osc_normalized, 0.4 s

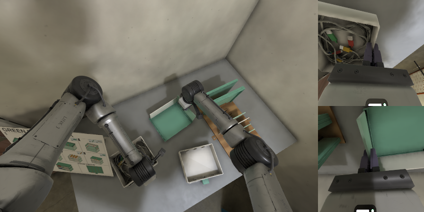R 571 -26 86, 0 0 -100, -79 62 0, 3. L 201 72 97, 0 0 -100, -61 -79 0, 3. Base. Head 17 66. Camera 217 18 816, 39 12 -91, 30 -95 0

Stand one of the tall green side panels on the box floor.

[-0.009, 0.008, -0.097, -0.014, -0.004, 0.000, 0.99, 0.000, 0.000, 0.000, 0.000, 0.000, 0.000, 0.99, 0.000, 0.000, 0.000, 0.000, 0.000]
